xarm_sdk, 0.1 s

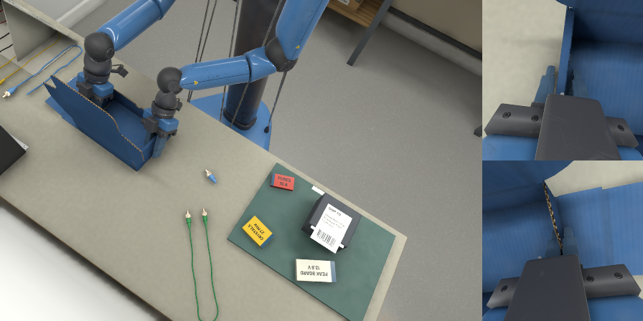R 524 -162 840, 43 3 -90, 8 -100 1, 7. L 496 68 844, 58 16 -80, 5 -99 -16, 26. Base. Camera 758 468 1754, -41 -18 -89, -62 77 13
right.set_servo_cartesian([523.7, -161.6, 840.5, 179.5, -25.3, 4.8])
right.set_gripper_position(62)
left.set_servo_cartesian([495.8, 67.5, 843.8, -168.8, -35.5, -3.4])
left.set_gripper_position(234)
base.move(0.0, 0.0, 0.0)

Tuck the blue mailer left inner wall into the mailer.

right.set_servo_cartesian([523.3, -163.8, 834.1, 180.1, -24.9, 4.7])
right.set_gripper_position(39)
left.set_servo_cartesian([498.0, 69.2, 829.2, -167.6, -37.1, -3.1])
base.move(0.0, -0.1, 0.0)
